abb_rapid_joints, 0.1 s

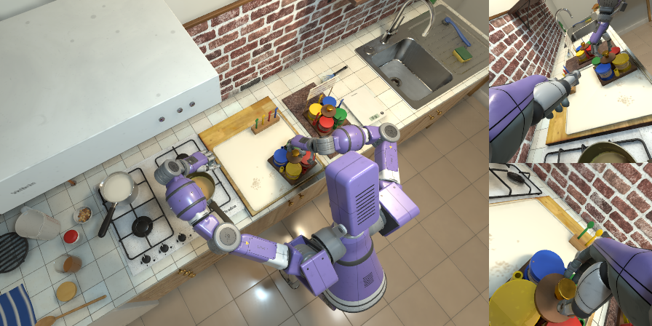R joints 110 48 -76 126 61 -84 62, 474 -95 145, 0 -1 -100, 97 25 -1, 35, tips 14 21 125, 24 72 126, 6 70 125, -11 43 56. L joints 148 47 -119 46 -30 91 109, 558 333 299, 0 -10 -100, -31 95 -9, 0, tips 65 -95 80, 23 -80 105, 5 -84 111, -13 -79 106. Torso joints 442. Base. Camera 96 435 1411, 33 -21 -92, -53 -85 1
T_ROB_R: MoveAbsJ [109.7,47.8,-75.8,126.2,60.5,-84.0,62.4], vmax, fine, tool0;
T_ROB_R: g_MoveTo 35.5;
T_ROB_R: Set_thumb [14.5,21.0,124.8];
T_ROB_R: Set_index [24.0,72.4,125.7];
T_ROB_R: Set_middle [6.5,70.4,125.0];
T_ROB_R: Set_ring [-10.8,42.5,56.2];
T_ROB_L: MoveAbsJ [147.8,47.2,-119.4,46.2,-30.1,91.3,109.1], vmax, fine, tool0;
T_ROB_L: g_MoveTo 0.0;
T_ROB_L: Set_thumb [64.9,-95.2,80.0];
T_ROB_L: Set_index [22.8,-80.1,104.7];
T_ROB_L: Set_middle [4.9,-84.0,110.8];
T_ROB_L: Set_ring [-13.3,-78.5,105.7];
Set_torso [441.7];
Set_base [0.0,0.0,0.0];

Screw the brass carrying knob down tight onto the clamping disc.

T_ROB_R: MoveAbsJ [107.2,52.7,-72.9,120.6,75.5,-68.7,26.8], vmax, fine, tool0;
T_ROB_R: g_MoveTo 39.3;
T_ROB_R: Set_thumb [15.2,19.2,123.8];
T_ROB_R: Set_index [23.9,74.1,125.7];
T_ROB_R: Set_middle [6.4,73.9,125.1];
T_ROB_R: Set_ring [-9.8,39.5,62.2];
T_ROB_L: MoveAbsJ [147.7,47.1,-119.4,45.9,-30.1,91.4,109.0], vmax, fine, tool0;
T_ROB_L: Set_thumb [64.9,-95.2,79.9];
T_ROB_L: Set_index [22.6,-80.6,105.1];
T_ROB_L: Set_middle [4.9,-84.6,111.1];
T_ROB_L: Set_ring [-13.6,-78.2,106.2];
Set_base [0.0,-0.1,0.0];
